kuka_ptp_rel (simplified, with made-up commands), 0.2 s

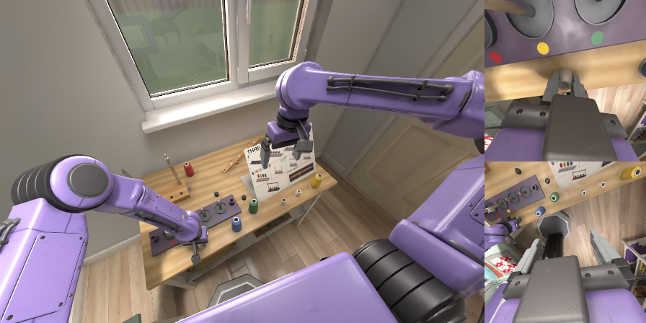R joints 157 56 44 122 -22 -105 84, 390 -231 429, 0 0 -100, 0 -100 0, 94. L joints 109 -7 22 109 -79 -21 93, 361 88 30, -1 0 -100, -19 -98 0, 26. Torso joints 829. Base. Camera 124 -25 782, 62 -20 -76, -31 -95 0

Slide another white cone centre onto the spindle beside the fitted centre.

R: PTP_REL {A1 -0.02, A2 -0.07, A3 0.03, A4 -0.01, A5 0.02, A6 0.03, A7 0.02}
L: PTP_REL {A1 4.10, A2 4.05, A3 2.44, A4 2.97, A5 5.11, A6 -3.56, A7 -4.25}
L: GRIP(21.7)
